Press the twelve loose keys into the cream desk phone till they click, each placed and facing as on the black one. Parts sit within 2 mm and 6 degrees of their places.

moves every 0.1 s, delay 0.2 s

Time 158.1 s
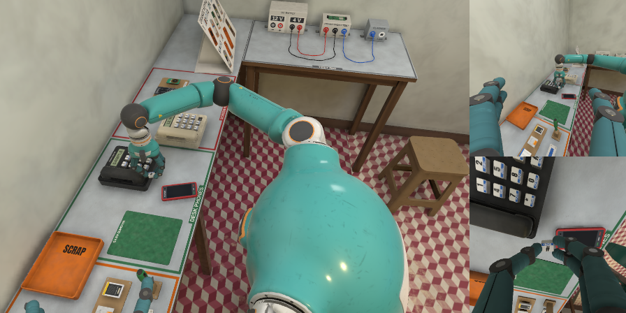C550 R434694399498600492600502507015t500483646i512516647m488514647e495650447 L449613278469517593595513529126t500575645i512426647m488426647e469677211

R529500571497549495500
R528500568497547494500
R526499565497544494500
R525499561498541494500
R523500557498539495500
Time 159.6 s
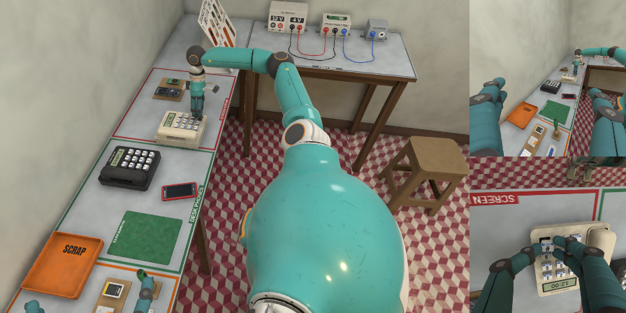C550 R465702475497598483483482403015t500483646i512516647m488514647e539641466 L449613278469517593595513529126t500575645i512426647m488426647e469677211

hold
R500503501
R500507501
R500508501
R499506500
R500504500
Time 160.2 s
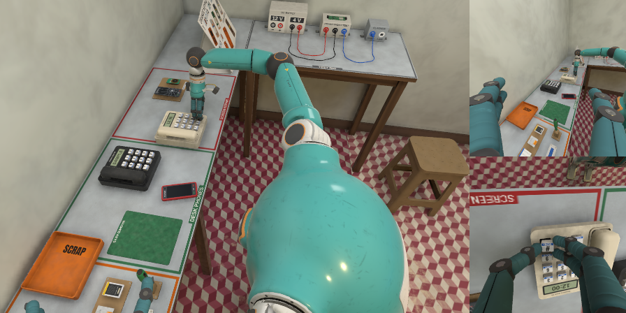C550 R465703476497598483483483403015t500483646i512516647m488514647e539642466 L449613278469517593595513529126t500575645i512426647m488426647e469677211

hold
R500503501
R500503502t500504499m500496499
Rt500501500i500498500m500498500
Rt500498501i500501500m500500499
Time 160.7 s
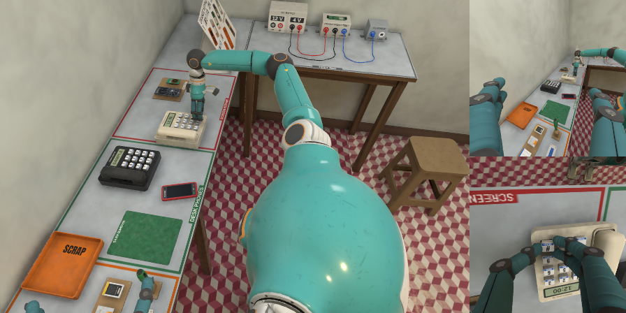C550 R465705476497599483483483403015t500484645i512516647m488515647e539643466 L449613278469517593595513529126t500575645i512426647m488426647e469677211

Rt500496500i500502499m500501499
Rt500495500i500503499m500502499
Rt500494501i500503500m500503500
Rt500494501i500503500
Rt500494501
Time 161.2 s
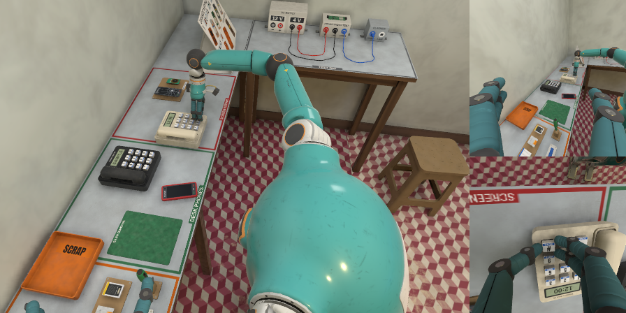C550 R465705476497598483483483403018t500483645i512519647m488517647e539643466 L449613278469517593595513529126t500575645i512426647m488426647e469677211

Rt500493501i500503500m500502500
R501500500t500493502
R500497499500500500500i500503501m500502500
R499494494502500500500t500495502i500501501m500501500
R498493488505501499500t500500501
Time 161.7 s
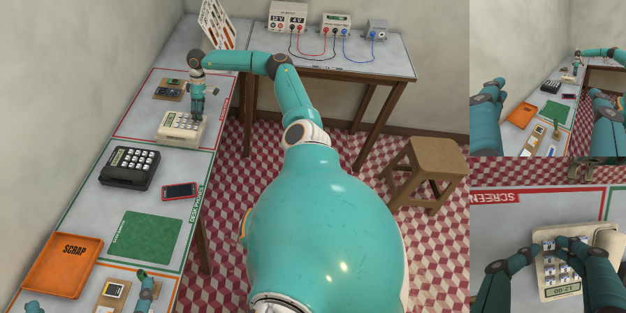C550 R465705476497599483483483403024t500479645i512521647m488519647e539643466 L449613278469517593595513529126t500575645i512426647m488426647e469677211

R498495486506500499500t500503500i500498500
R498499487505500499500t500504499i500498499
R498503493
R499506496
R500508497t500505499
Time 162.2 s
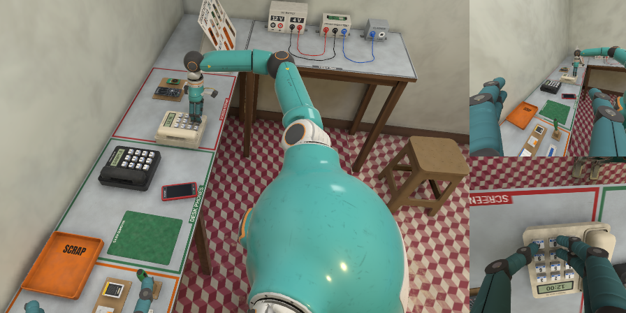C550 R464702471498600491482491402028t500476647i512521647m488520647e540641466 L449613278469517593595513529126t500575645i512426647m488426647e469677211

R500510497t500507498
R500510497499500499500
Rt500508498
Rt500508499
hold
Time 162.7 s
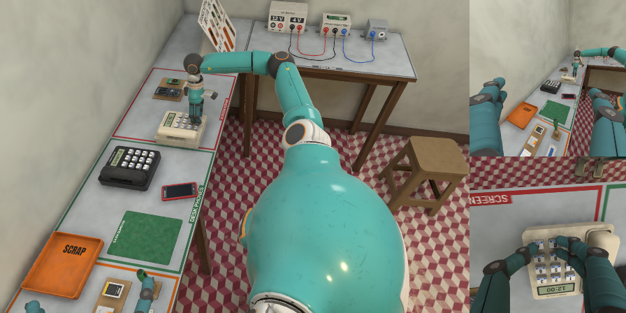C550 R464704471498600493482493402027t500476646i512520646m488520647e540641466 L450613278469517593595513529126t500575645i512426647m488426647e469677211

R500507496t500509499
R499501496
R499493496497501500500t500504499i500505500m500505500
R501480496498512503500t500494499i500514500m500513500
R502467498499524506500t500481499i500521500m500521499
R504466499498532508500t500479500i500518500m500518499
